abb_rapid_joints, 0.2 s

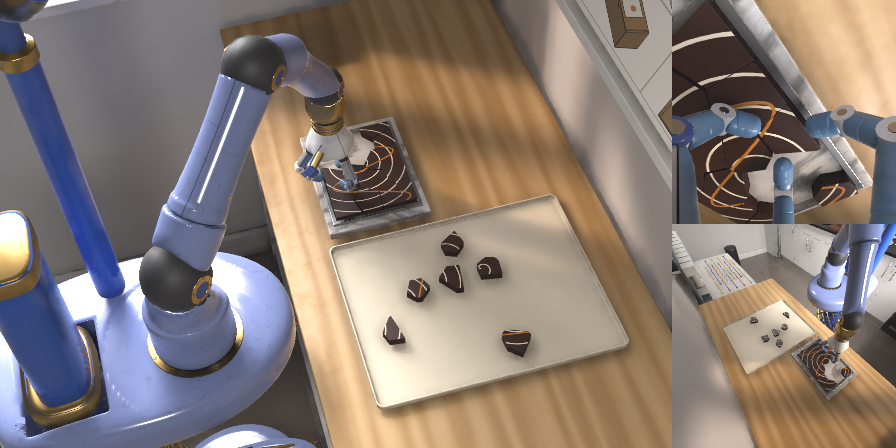R joints -39 42 9 102 -9 36 -59, 392 345 874, 1 2 -100, -37 93 2, 44, tips 0 -30 132, 26 15 133, -26 15 133. Torso joints 578. Base. Camera 118 -1040 2428, 12 63 -77, 96 -28 -8
MoveAbsJ [-39.1,42.4,8.8,101.6,-8.9,35.6,-59.1], vmax, fine, tool0;
g_MoveTo 44.1;
Set_thumb [0.0,-30.3,132.5];
Set_index [25.7,14.8,132.7];
Set_middle [-26.2,15.0,132.6];
Set_torso [577.7];
Set_base [0.0,0.0,0.0];

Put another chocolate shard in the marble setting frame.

MoveAbsJ [-38.6,41.0,9.0,101.7,-8.7,36.8,-59.3], vmax, fine, tool0;
g_MoveTo 44.2;
Set_thumb [0.0,-29.6,132.5];
Set_index [25.0,14.3,132.6];
Set_middle [-26.2,15.1,132.6];
Set_base [0.1,-0.1,0.0];
